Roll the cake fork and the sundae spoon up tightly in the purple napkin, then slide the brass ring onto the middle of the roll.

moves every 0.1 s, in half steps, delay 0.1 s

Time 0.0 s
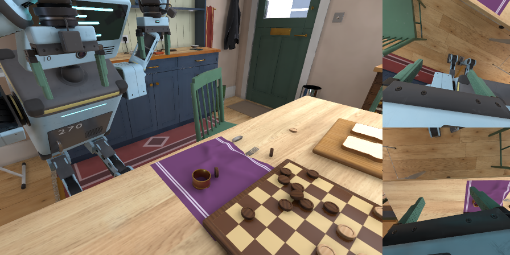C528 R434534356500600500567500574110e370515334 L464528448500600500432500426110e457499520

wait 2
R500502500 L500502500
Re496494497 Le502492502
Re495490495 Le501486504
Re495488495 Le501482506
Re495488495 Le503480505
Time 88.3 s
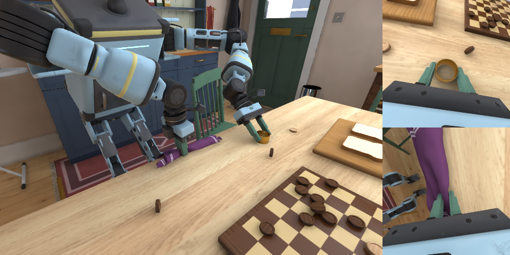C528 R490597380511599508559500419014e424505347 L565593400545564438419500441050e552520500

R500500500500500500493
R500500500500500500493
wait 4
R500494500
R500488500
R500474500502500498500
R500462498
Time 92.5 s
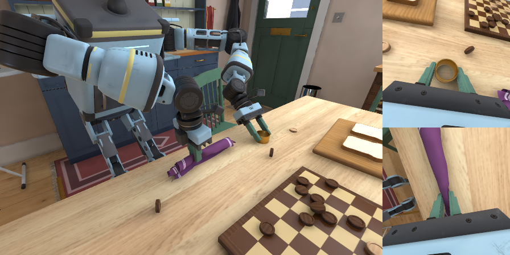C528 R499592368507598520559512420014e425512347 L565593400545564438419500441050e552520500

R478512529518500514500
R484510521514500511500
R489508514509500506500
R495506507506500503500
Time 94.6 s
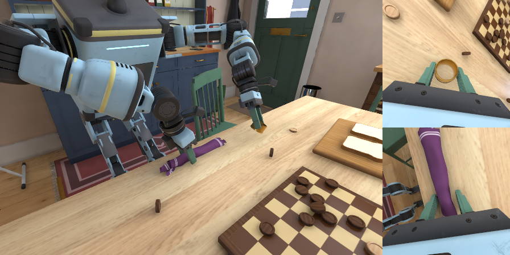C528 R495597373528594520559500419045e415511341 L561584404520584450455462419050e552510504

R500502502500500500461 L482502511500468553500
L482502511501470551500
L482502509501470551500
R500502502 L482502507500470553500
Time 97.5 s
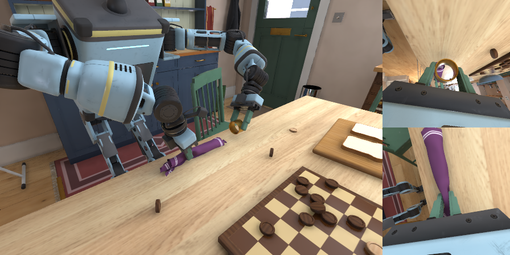C528 R495593374517593534558518420014e415514342 L540586406462573443555469423050e552521509

R500464500524500515500
R500466498522498514500
R500476498514498511500
R500486500509500508500
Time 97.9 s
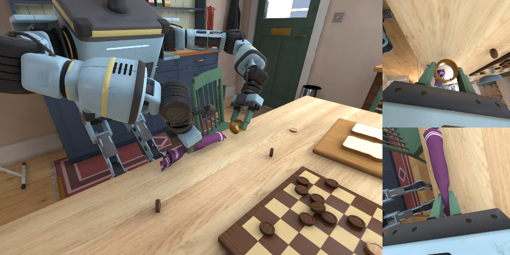C528 R495586374508588547556535425014e417516342 L540586406462573443556469423050e552521509

hold
R500498500
hold
hold
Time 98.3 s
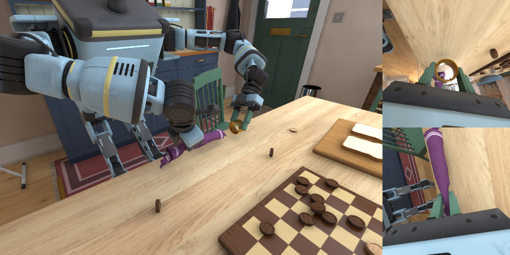C528 R495585374507587549555538425014e418516343 L540586406462573443555469423050e552521509

hold
hold
hold
hold
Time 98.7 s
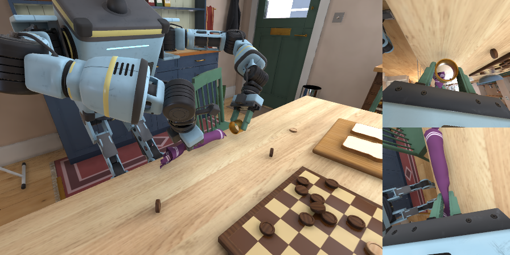C528 R495585374507587549555538425014e418516343 L540586406462573443555469423050e552521509

R500496500 L498500502497494504500
R500492500 L493500505497488506500
R502486500e500488500 L488502508495480507500
R500482500e500484500 L486502512492472509500
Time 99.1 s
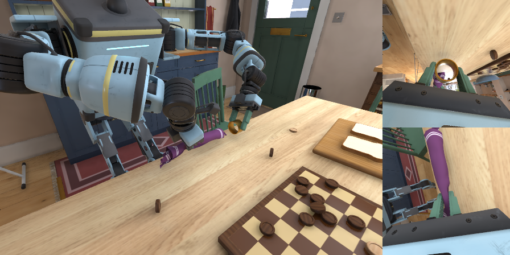C528 R495583374507587549555538425014e418515343 L539586407466570437565469430050e552521512

R500480500 L483504513492466513500
R500478498 L483500513490466512500
R500484500 L483504513490468512500
R500490500 L483502513492468513500
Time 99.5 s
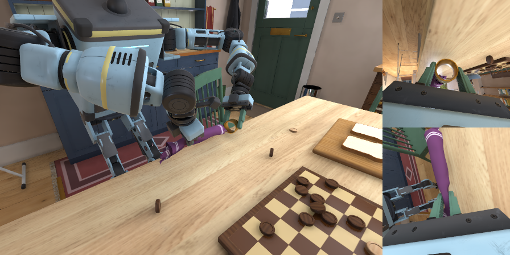C528 R495579374507587549555537425014e417513343 L536587409475563426581471448050e551519519

R500496500 L484502509494476511500e500474500
R500498500 L485498503495486507500e498504510
L487502502497490506500
L489502502497490504500
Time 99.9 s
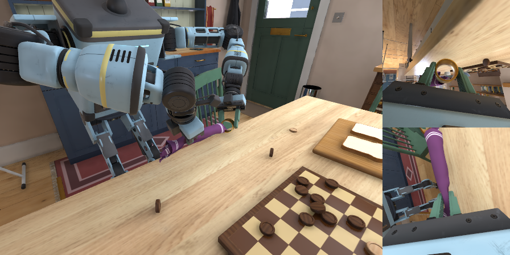C528 R495579374507587549555538425014e417513343 L532587410482559421588475461050e551519521

L486502499497490504500
L484502497497488504500
L487500495497490504500
L493500497498494502500
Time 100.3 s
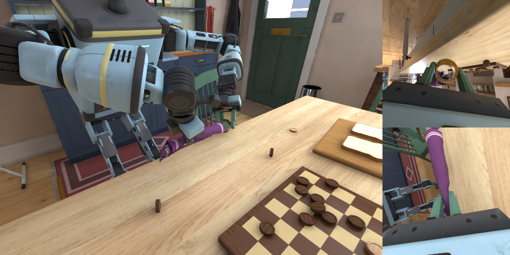C528 R495579374507587549555538425014e417513343 L529587410487557419592477469050e549528525

hold
L498500500500498500500
hold
hold
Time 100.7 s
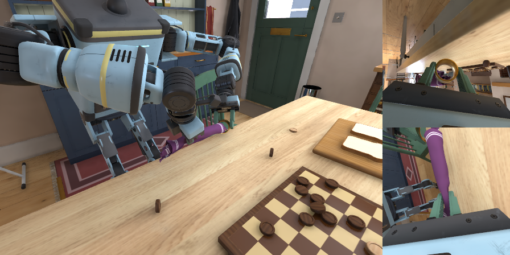C528 R495579374507587549555538425014e417513343 L529587410488557419592477470050e549529526

L498500500
L496500497
L491500494502500498500
L487500492
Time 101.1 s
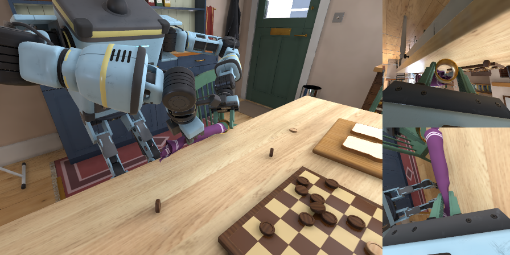C528 R495579374507587549555538425014e417513343 L528587409488557419592476470050e549530525

L488498490503498496500
L490496490505498495500
L492490490507496495500
L498488491509496494500
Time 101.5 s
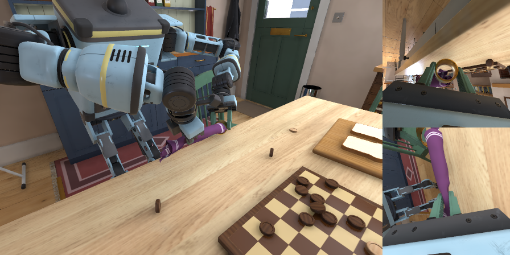C528 R495579374507587549555538425014e417513343 L526586407492561421592475471050e549532522

L500486492512496492500
L500486490512498492500
L504486491510498492500
L506488491510498492500
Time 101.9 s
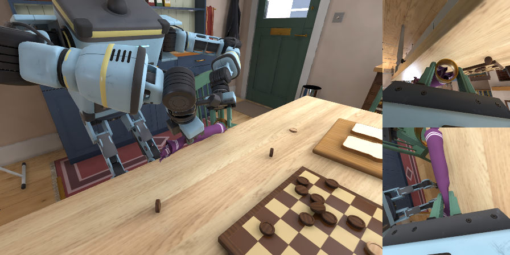C528 R495579374507587549555538425014e417513343 L526583405497568426591471470050e550529517

L504488491509498494500
L504490491509500494500e505480472
L506494489507504495500
L510496488505508497500
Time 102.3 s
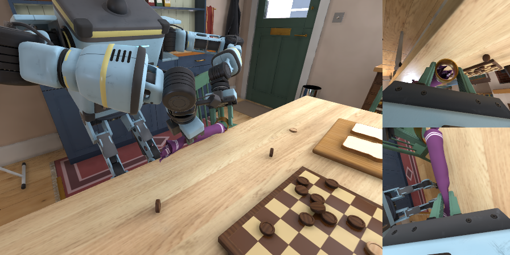C528 R495579374507587549555538425014e417513343 L527582403499572431589470467050e552526512

L506500489502506498500
L505500493500504498500
L502500498500502498500
hold
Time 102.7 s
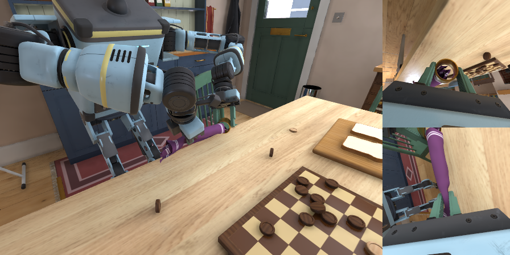C528 R495579374507587549555538425014e417513343 L528582401498573432588469464050e552525511

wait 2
L498500498500504500500
L497500495500508500500
L496500491500512500500
L494502489500520500500
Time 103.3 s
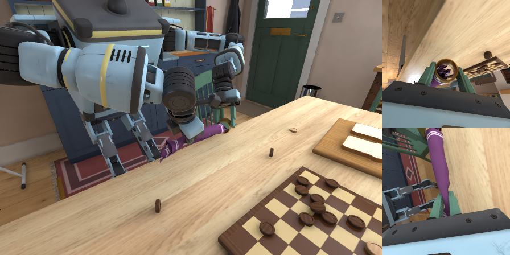C528 R495579374507587549555538425014e417513343 L528582400495573432586469460050e552524510

L492502488500526500500
L490502486500530502500
L490500488500532502500
L490498488497532504500
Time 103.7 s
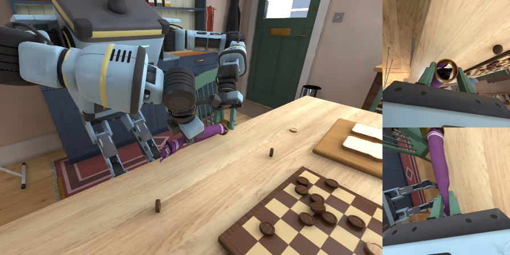C528 R495579374507587549555538425014e417513343 L526583398482573434578469445050e552522506

L490498490495530505500
L490496490493528507500
L490494490493524507500
L487494492495520505500
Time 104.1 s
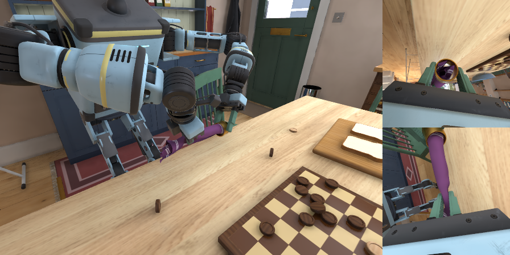C528 R495579374507587549555538425014e417513343 L524582396465569437565470431050e552526504

L491494494497514504500
L494496497498508502500
hold
hold
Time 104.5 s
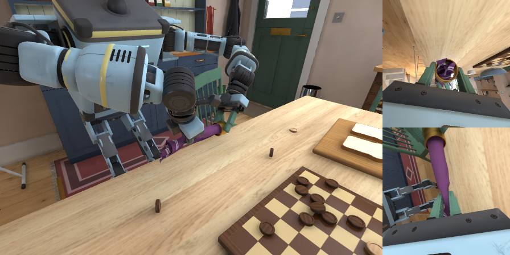C528 R495579374507587549555538425014e417513343 L522581394458567439559469426050e552528503

hold
L496498497e501492496
L493498493
L486498487500502500500
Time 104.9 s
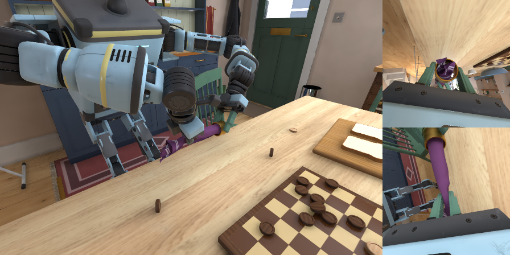C528 R495579374507587549555538425014e417512343 L522581394458567439559469426050e552526502

L481498484
L477496481
L475496481
L473498481
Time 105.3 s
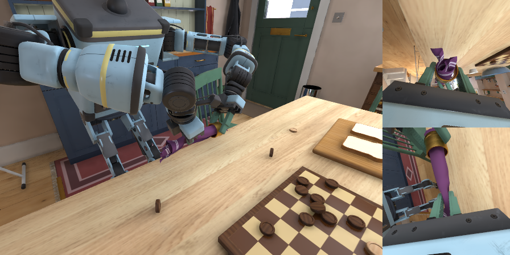C528 R495579374507587549555538425014e417513343 L517580390458567439559469425050e552526498

L475498479
L475496479
L475496481
L473496481
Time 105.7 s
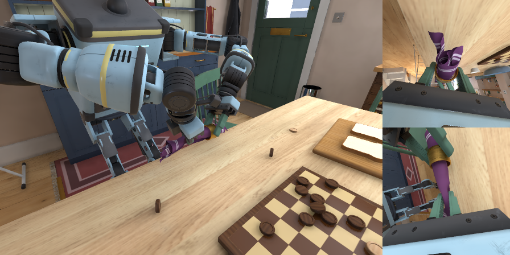C528 R495579374507587549555538425014e417513343 L512580386458567439559469425050e551526492

L475496481e497486473
L475494479e495486471
L475494479
L475496481500500498500
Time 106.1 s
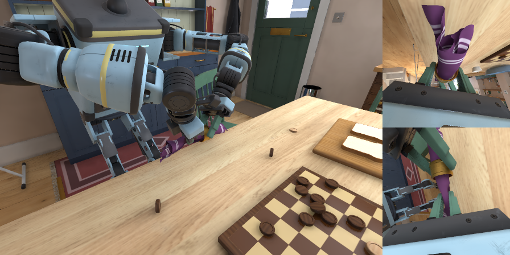C528 R495579374507587549555538425014e417512343 L505579381458567439559469425050e550523486

L481498484
L486496489500500498500
L491498492500500498500
L494498497
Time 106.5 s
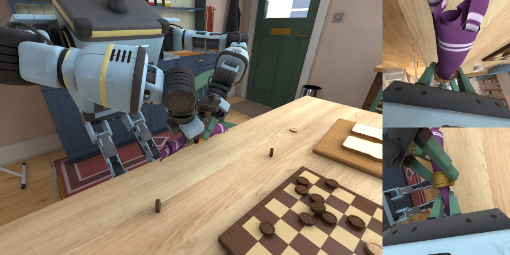C528 R495579374507587549555538425014e417512343 L502578378459568440558469425050e549522482

hold
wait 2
L500500500
R501500496 L503500496
R505502493 L505502493
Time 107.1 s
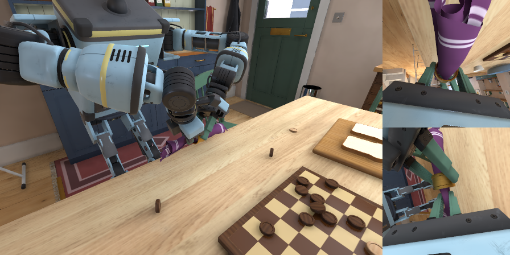C528 R495579373507587549555538425014e417512343 L503578378459568440558469425050e549522482

R513506484 L509506485502500498500
R521510473 L517510477503500496500
R525516466 L520512467503502496500
R525522466 L525516464
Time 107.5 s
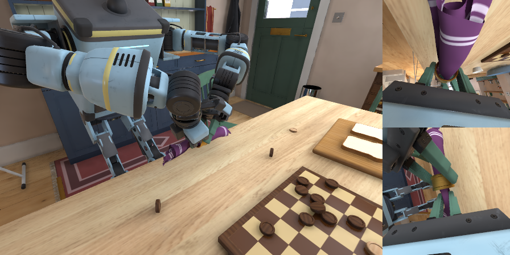C528 R499581368507587549555538425014e421515345 L506580373460570441557469424050e548524478

R520528471496500497500 L522522468500500498500
R517532477 L517528477
R508530487495500495500 L509528485500500498500
R502526500493500495500 L502524498
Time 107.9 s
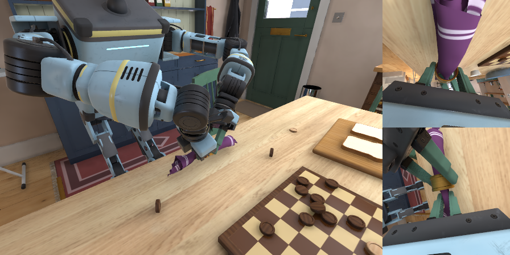C528 R502587363508588547556535425014e424520347 L510586368460571442557469424050e546528474

R494518509491502494500 L494518509500500498500
R486514518493500495500 L488516518503500496500
R484512519491500492500 L484514521
R486512518491500492500 L484512521502500498500
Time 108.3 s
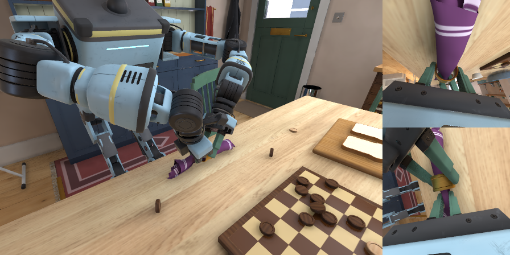C528 R500592367513591540557526422014e420519344 L507590372461572443556469423050e546528474

R489512514493500495500 L488510518e505488507
R492514513495500495500e493490497 L493512513e504492503
R494512509 L497510507e502500502
R497506504498500498500 L497508506e500502500
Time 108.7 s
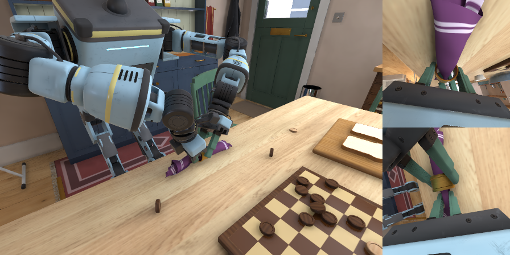C528 R498594369516592537558522421014e418517343 L506592374462572443556469423050e547527475

R498504502498500500500 Le500502500
R500502500 L498506502502502498500
hold
hold
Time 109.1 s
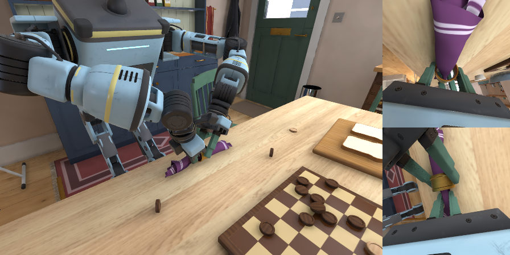C528 R498594369516592536558521421014e418517343 L505592374462573443556469423050e547527475

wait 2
R500502500500500500522 L498504502502500500516
R500502500500500500524 L498502502502500500517
R500500500
R500498500500500500505 L495504503
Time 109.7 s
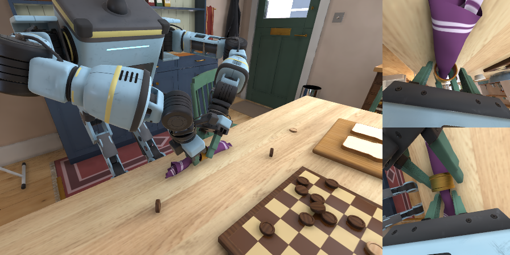C528 R498595369516592536558521421038e418517343 L506591374462573443556469423066e547527475

R500496500 L495502503
R500496500 L497500504
R498492498 L497494504
R497486495 L499486504
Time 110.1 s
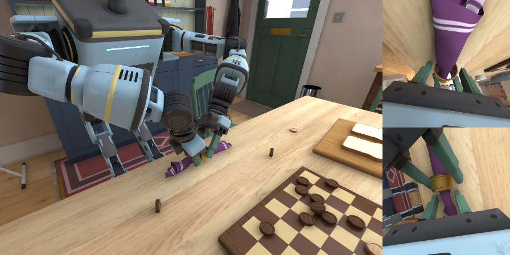C528 R498594369516592536558521421040e418517343 L505591374462573443556469423067e547527476

R495474493 L501474506
R494466489 L502462511
R490460478498502500500 L507456520
R484464466495506503500 L517454528
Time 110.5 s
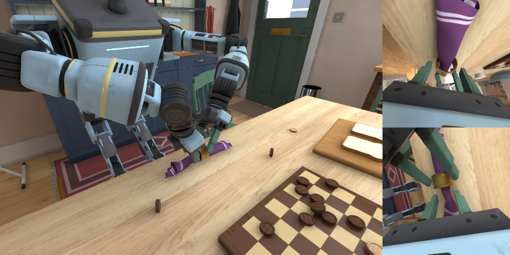C528 R497588367516592536557521421040e415513341 L505585376462573443556469423067e548523479

R475476447488514508500 L537456542
R467488427483524513503 L559460556
R461494415481528517500 L573464567
R461498413479530516500e484468499 L579466570e512490590
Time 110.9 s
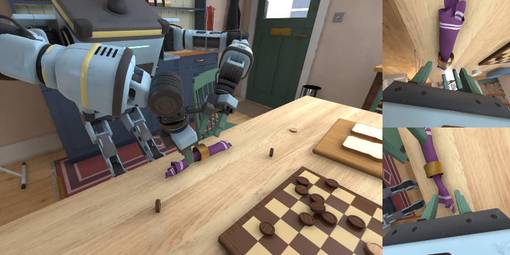C528 R490583352513596523543516411043e410507340 L517575388462573443556469423067e552520494

R460500411479530516500e488470500 L582466570e506488587
R460498411479528516500e492476500 L581466570
R461498417481526515500e494480501 L575468565
R466500431483524513500e498486502 L565474557
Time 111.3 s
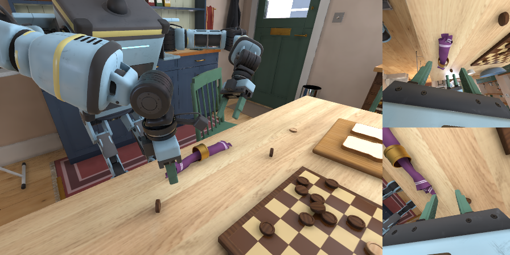C528 R482583335506599508524507403043e408501340 L532568402462573443556469423067e552518511

R475500451488516510500e498496500 L548480539
R485498469493510507500e500500500 L530488524
R493500484e500500500 L512496510
R499502496e500496502 L504500503
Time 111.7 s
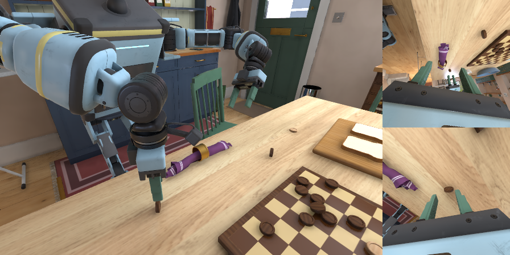C528 R478583326500600501512501401043e407501340 L541565410462573443556469423067e552518517

R500500500498500500500e502498500
hold
hold
R500508500
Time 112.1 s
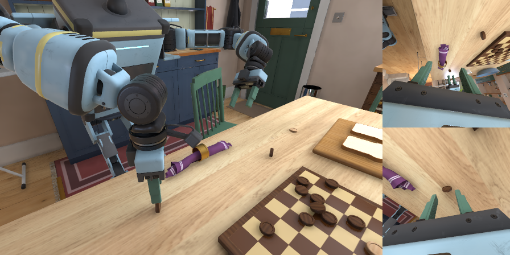C528 R478583326500600500512500401043e407501340 L541565409462573443555469423067e552518517

R500522500 L500500500
R500540500
R500550500
R500546500
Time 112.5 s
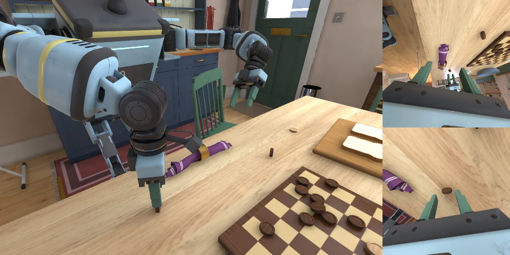C528 R477589326500600500512500401043e409505340 L541565409462573443555469423067e552518517

R502536500
R502524500
R500514500
hold
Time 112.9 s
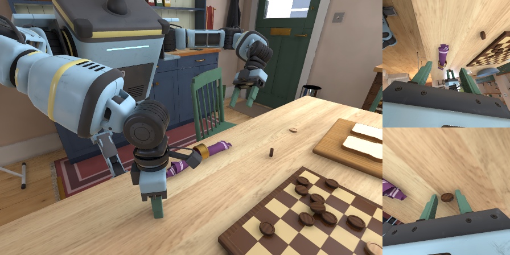C528 R478596326500600500512500401043e410508340 L541565409462573443555469423067e552518517

R500502500
R500500500500500500477
hold
R500500500
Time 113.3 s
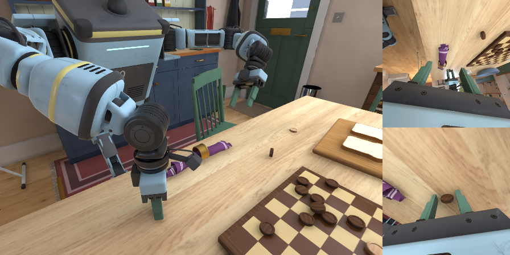C528 R478596326500600500512500401032e410508340 L541565409462573443555469423067e552518517

hold
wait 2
R500494500
R500488500
R504478503
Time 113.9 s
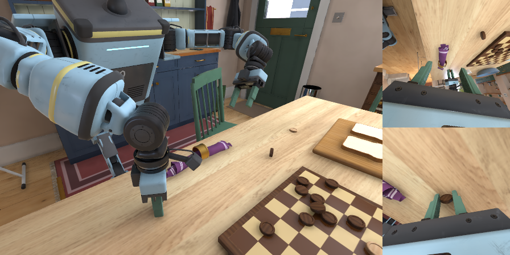C528 R478595326500600500512500401029e410508339 L541565409462573443555469423067e552518517

R514472511
R541478530
R566492549e560500527
R579500557e575508536
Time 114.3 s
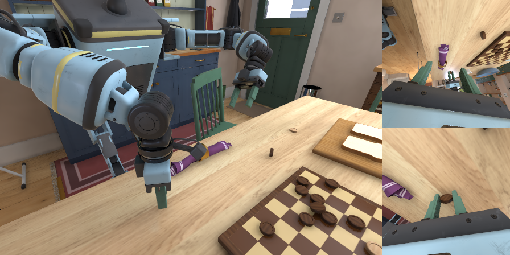C528 R486591331500600500512500401029e416506343 L541565409462573443555469423067e552518517

R582500560e573510542
R582500560e573516546
R580502560e572518552
R580502560502500500500
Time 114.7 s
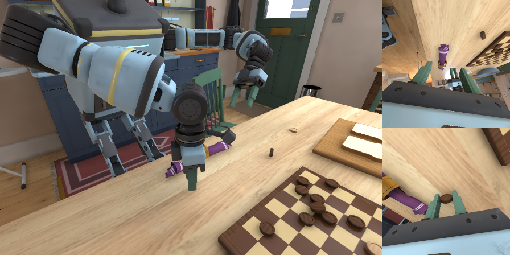C528 R501591343500600500512500401029e432510353 L541565409462573443555469423067e552518517

R577500555
R553512541
R529518522
R511520506
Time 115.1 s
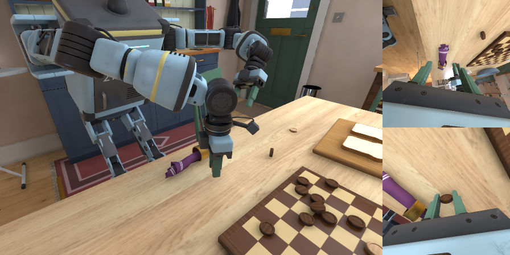C528 R515592353499600500513500401029e443515363 L541565410462573443555469423067e552517517

R502520500
R500516500
R500510500
hold
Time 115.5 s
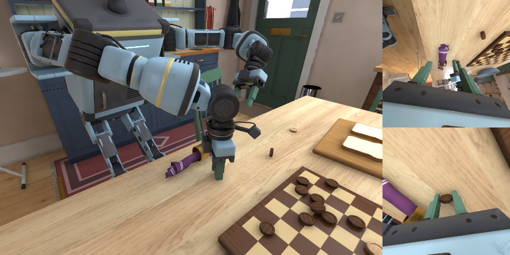C528 R516596353500600500513500401029e443518364 L541565409462573443555469423067e552517517

hold
R500504500500500500504
R500506500500500500510
hold
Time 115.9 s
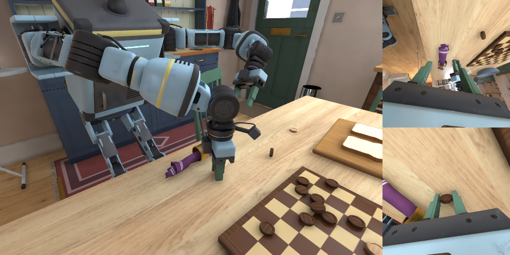C528 R516596353500600500513500401039e444518364 L541565409462573443555469423067e552517517

hold
hold
hold
R500498500500500500492
hold
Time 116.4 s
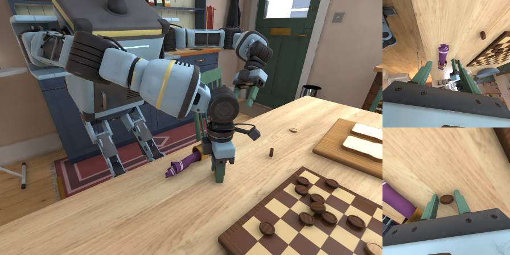C528 R516596353500600500513500401037e444518364 L541565409462573443555469423067e552517517

hold
R500500500500500500506
hold
hold
